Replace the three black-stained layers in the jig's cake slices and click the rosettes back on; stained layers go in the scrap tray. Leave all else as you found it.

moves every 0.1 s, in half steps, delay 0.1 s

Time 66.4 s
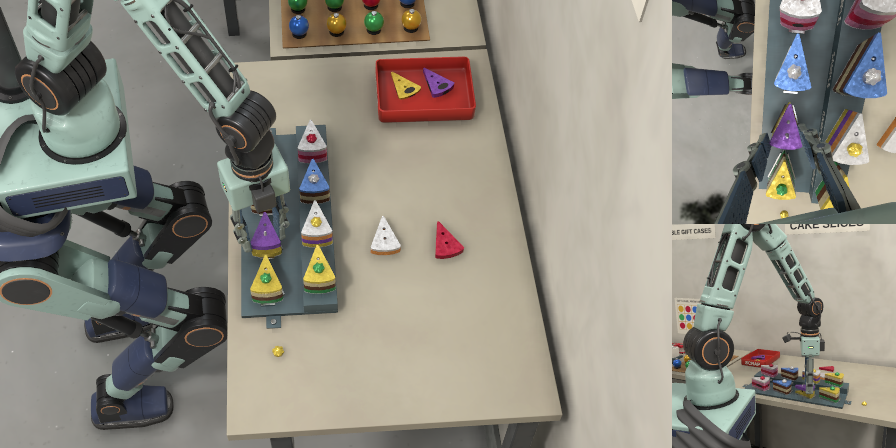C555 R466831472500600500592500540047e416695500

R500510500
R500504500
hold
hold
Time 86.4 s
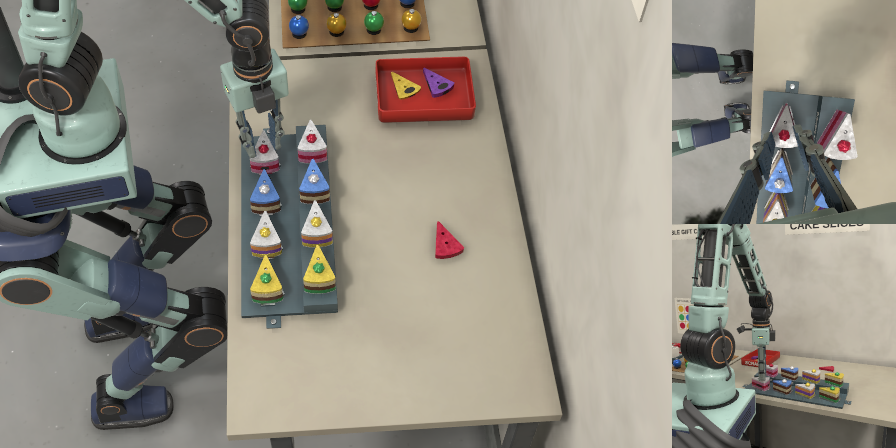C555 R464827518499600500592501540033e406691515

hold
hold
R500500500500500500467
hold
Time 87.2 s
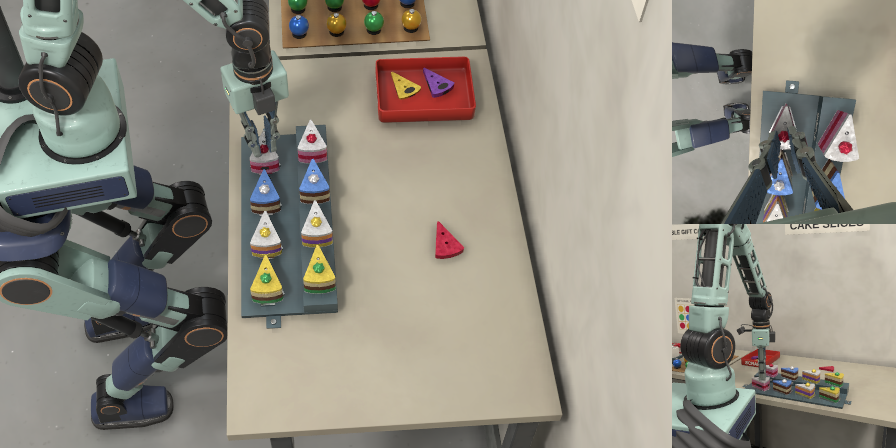C555 R464827518500600500592500540016e407691515

hold
hold
R500490500
R500480500
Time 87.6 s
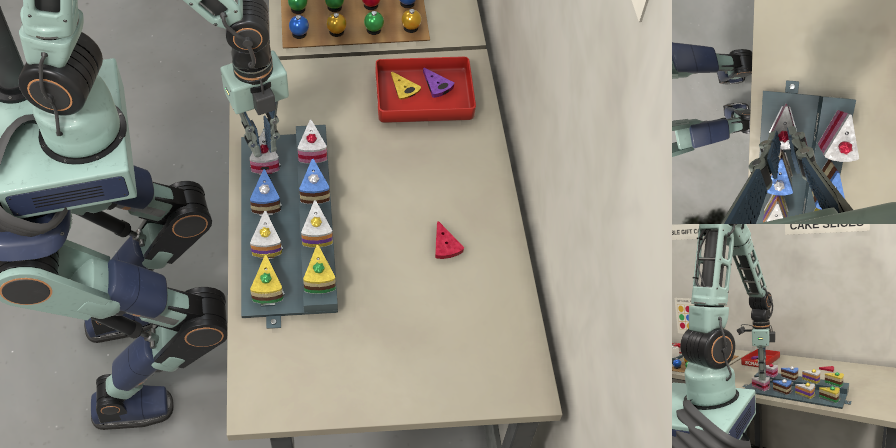C555 R464827518500600500592500540015e407691515

R500476500
R500478500
R500486500
hold
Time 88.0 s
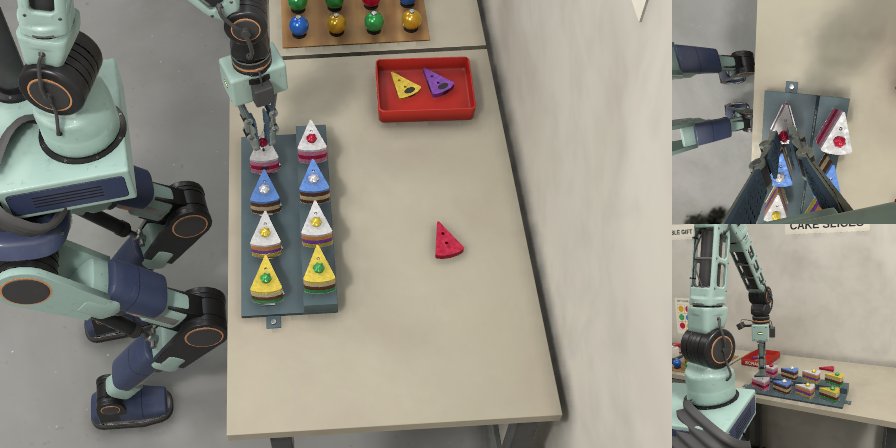C555 R464822518500600500592500540015e403690516

hold
hold
R497492515
R493486536
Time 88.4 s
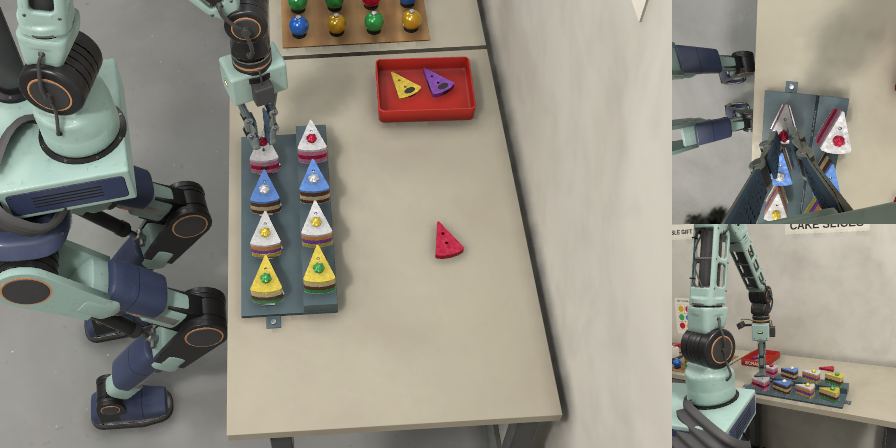C555 R464822518500600500592500540015e402690516

R487488565
R483496586
R481504599
R480514602
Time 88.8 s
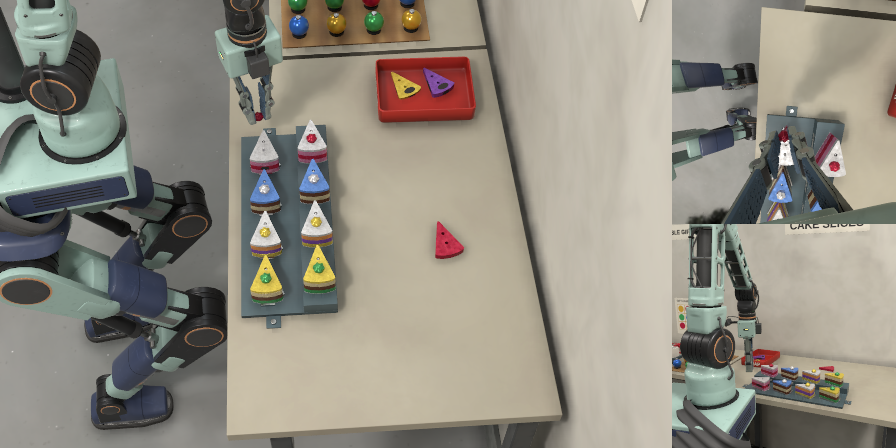C555 R461820533500600499592501540015e400690518

R482540589
R486564568504500500500
R493572539
R496562514
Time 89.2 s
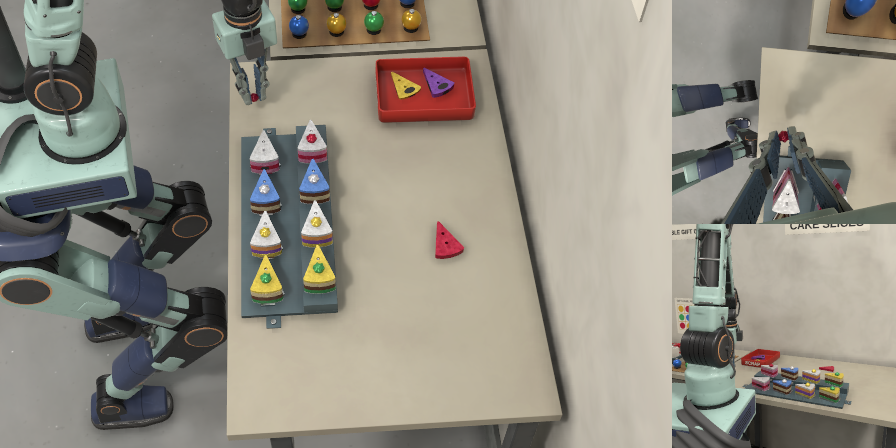C555 R458830550500600499592501540015e409692521

R498546501
R502526499e528510500
R502514499e517506497
R500510500
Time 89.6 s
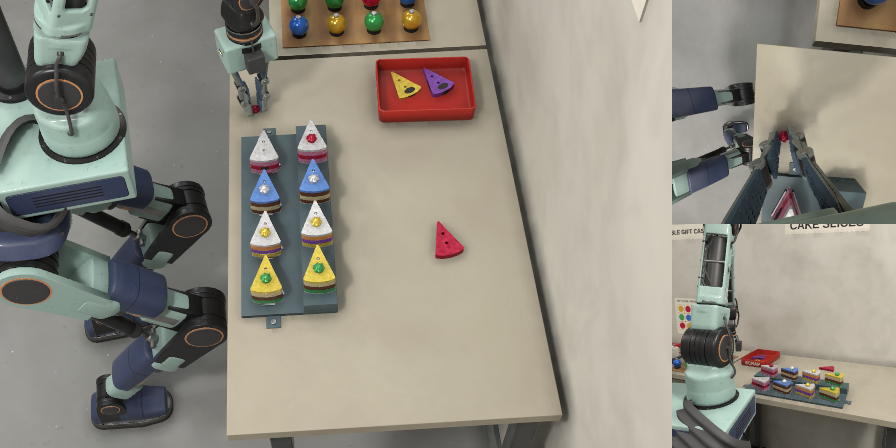C555 R458838551500600500592500540015e419695523

hold
hold
R500504500500500500518
R500500500
hold
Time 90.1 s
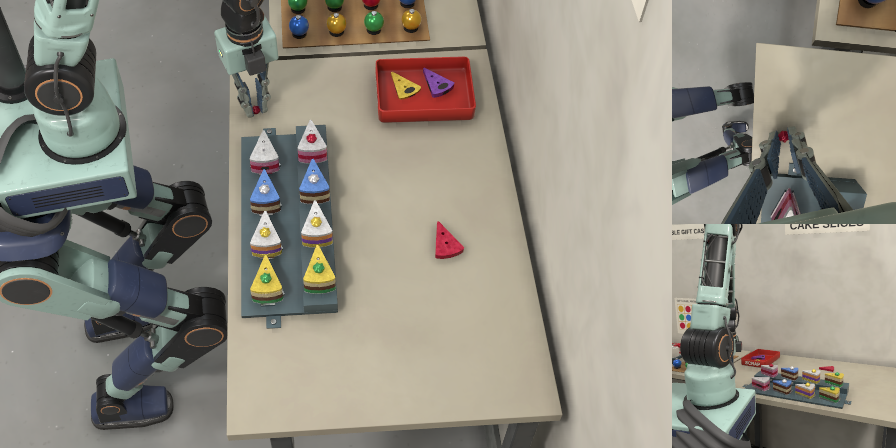C555 R458839551500600500592500540017e420695523

hold
hold
R499494498
R499488498
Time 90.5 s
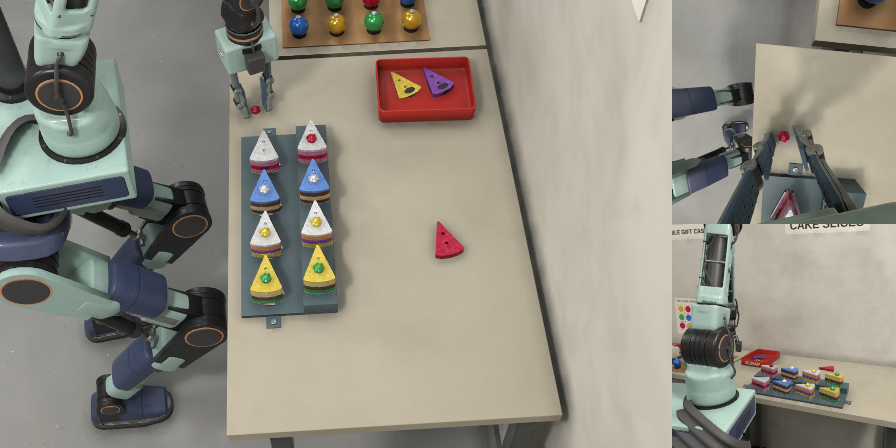C555 R458838551500600500592500540033e419695523

R500480500
R500472500500500500503
R501454495500500500503
R504438484500500500516
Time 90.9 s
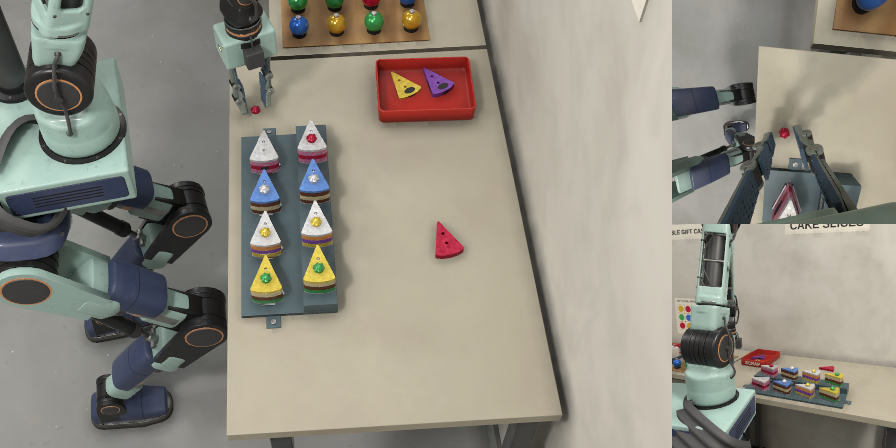C555 R458834551500600500592500540034e415693522

R508436458
R511446431498498501519
R514468409
R515488401
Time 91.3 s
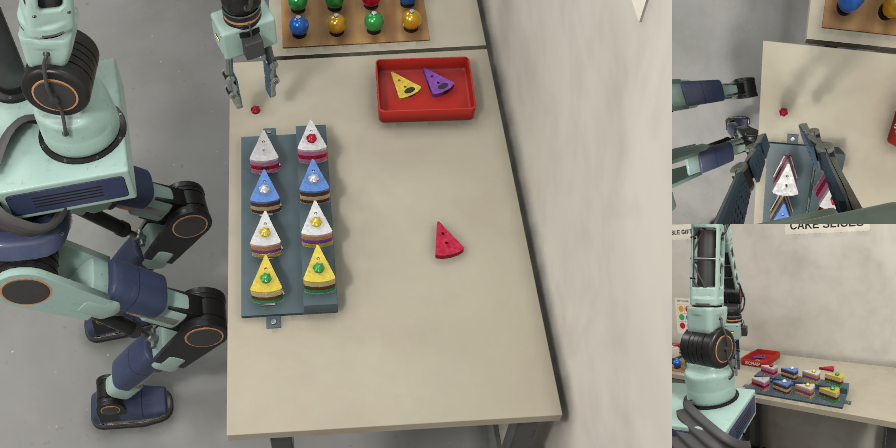C555 R459821542500600500592500540056e401690519

R515500406
R513504414
R509510432
R507512457
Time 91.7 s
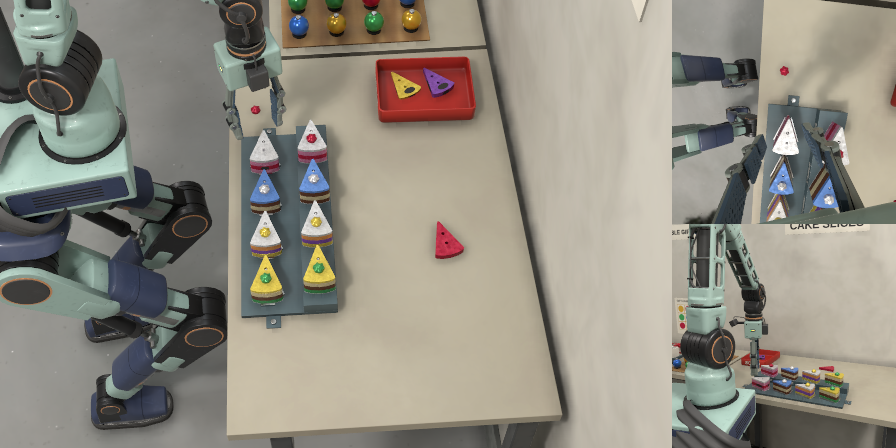C555 R462820522500600501592500540061e399690517

R504508479
hold
hold
hold
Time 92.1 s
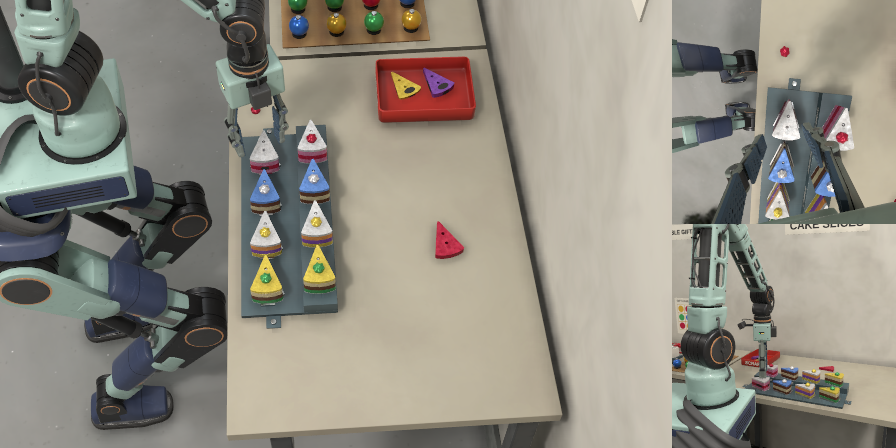C555 R463822516500600500592500540061e401690515

R499510503
R499522503
R500528500
R500528500
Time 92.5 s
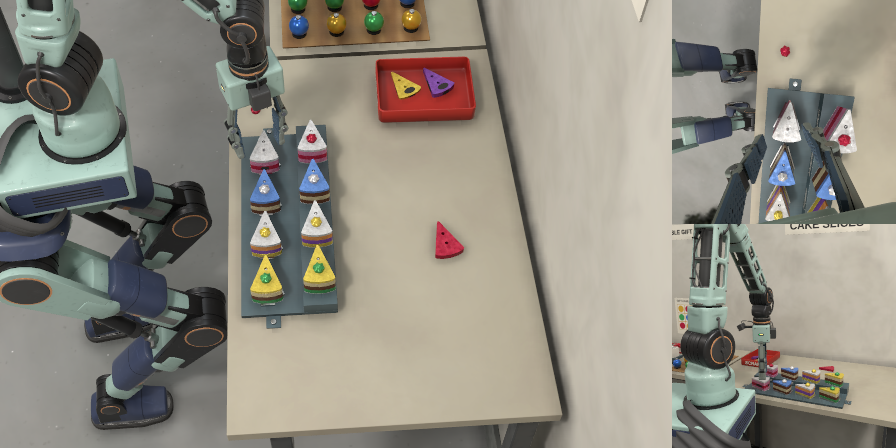C555 R463824517500600500591500540061e403690515

R500526500
R500520500
R500514500
hold
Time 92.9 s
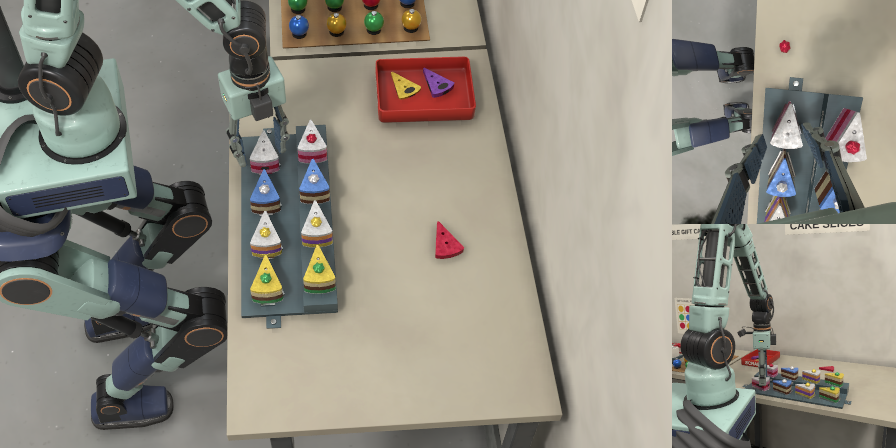C555 R463830517500600500592500540061e408691514

R500502500
R500500500500500500482
hold
hold
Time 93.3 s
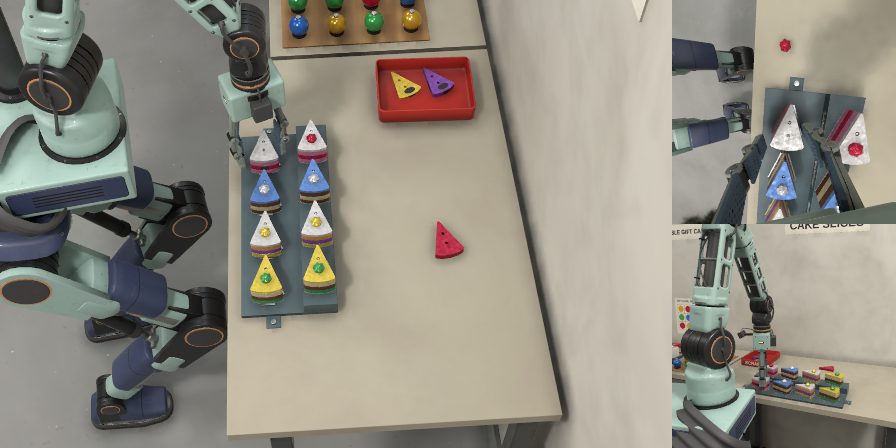C555 R463830517500600500592500540061e409692514

hold
hold
hold
R498500501500500500496
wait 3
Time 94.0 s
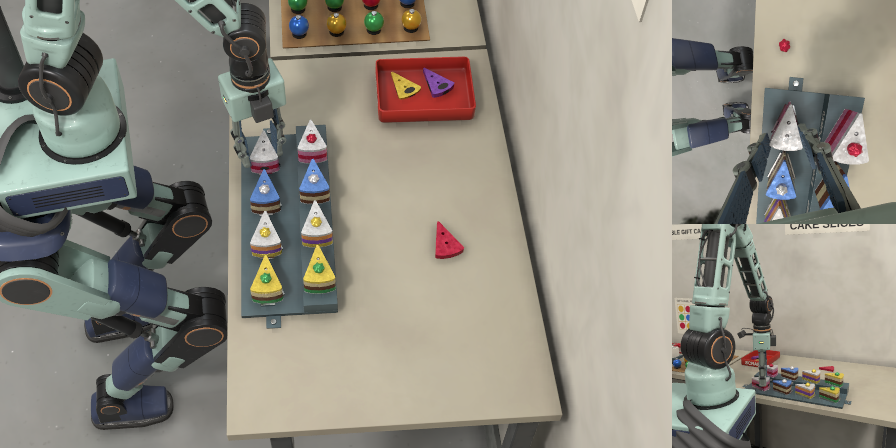C555 R463830517500600500592500540047e409692514

hold
R499490498
R499480498
R498468501
R501462502
R513452502
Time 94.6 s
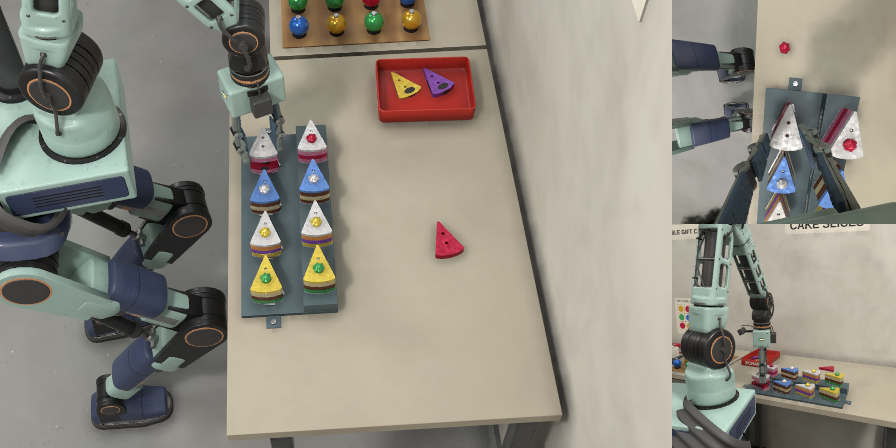C555 R463826517500600500592500540047e405691515

R531444505
R558452513
R583470519
R595488521
